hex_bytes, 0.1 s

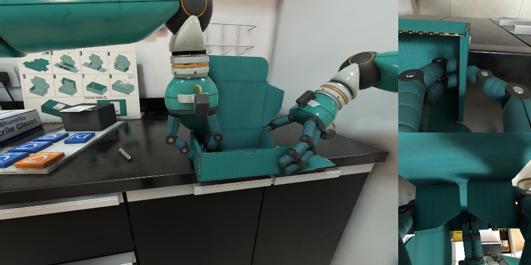R 156 154 317, -73 68 -11, 15 0 -99, 107, tips 0 -63 145, 12 61 148, -12 61 147. L -8 148 285, 4 100 9, -98 5 -17, 1, tips 0 9 143, 12 -9 144, -12 -9 144. Base. Head -3 20. Camera 180, 0 34 94, 100 0 0

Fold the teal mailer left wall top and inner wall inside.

8008008008008008004538008008008008008008008008008027F681A800800800FFF800800800800800800800800800800800800800800
